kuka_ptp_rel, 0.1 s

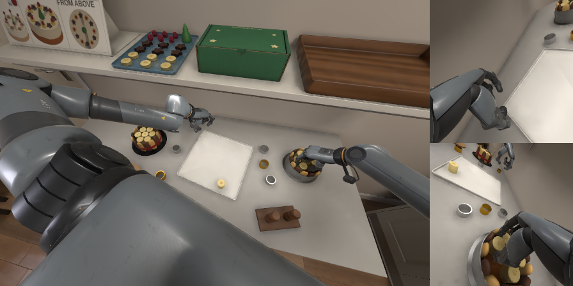R joints 49 65 -67 100 100 -43 -42, 549 -168 77, 0 1 -100, 27 96 1, 18, tips 16 22 123, 25 69 125, 6 44 71, -13 40 64. L joints 21 94 -58 124 33 -27 57, 490 320 106, 0 -1 -100, -97 26 0, 19, tips 17 -22 108, 26 -71 109, 6 -44 75, -13 -40 67. Torso joints 737. Base. Head 30 56. Camera 112 36 660, 48 28 -83, 50 -87 0

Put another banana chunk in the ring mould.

R: PTP_REL {A1 -0.20, A2 -0.27, A3 -0.07, A4 -0.31, A5 -0.11, A6 0.15, A7 -0.21}
R: GRIP(2.6)
L: GRIP(19.1)
